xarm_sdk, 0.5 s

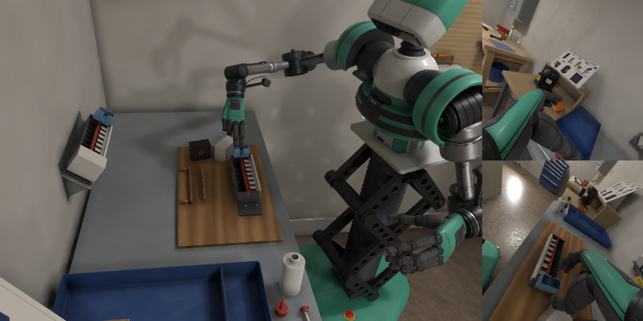R 453 -212 128, -2 4 -100, 38 92 2, 53, tips 15 13 124, 23 81 125, 6 81 125, -10 40 63, -22 40 56. L 377 454 295, 76 -56 -32, -62 -78 -11, 96, tips 15 12 123, 21 -106 124, 4 -106 125, -13 -107 122, -28 -104 102. Base. Camera 878 880 866, -30 -76 -58, -94 34 5
right.set_servo_cartesian([453.0, -212.1, 128.0, 178.6, -2.1, 157.7])
right.set_gripper_position(469)
right.move_thumb(14.8, 12.9, 124.1)
right.move_index(23.3, 80.8, 125.4)
right.move_middle(6.4, 80.9, 125.2)
right.move_ring(-9.8, 40.3, 62.7)
right.move_little(-22.0, 40.2, 56.2)
left.set_servo_cartesian([376.8, 453.7, 294.9, -160.2, -70.4, -57.4])
left.set_gripper_position(850)
left.move_thumb(15.0, 12.0, 123.1)
left.move_index(21.1, -105.6, 124.2)
left.move_middle(4.0, -106.2, 125.3)
left.move_ring(-12.6, -106.9, 121.5)
left.move_little(-28.1, -104.4, 102.2)
base.move(0.0, 0.0, 0.0)

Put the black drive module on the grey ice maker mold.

right.set_servo_cartesian([475.1, -230.9, 128.6, 178.4, -6.8, 125.1])
right.set_gripper_position(478)
right.move_thumb(14.9, 12.0, 124.1)
right.move_index(23.3, 81.5, 125.3)
right.move_middle(6.3, 81.7, 125.2)
right.move_ring(-9.8, 40.1, 65.8)
right.move_little(-21.9, 39.9, 59.1)
left.set_servo_cartesian([376.7, 453.6, 295.0, -160.2, -70.4, -57.4])
base.move(0.0, 0.2, 0.0)
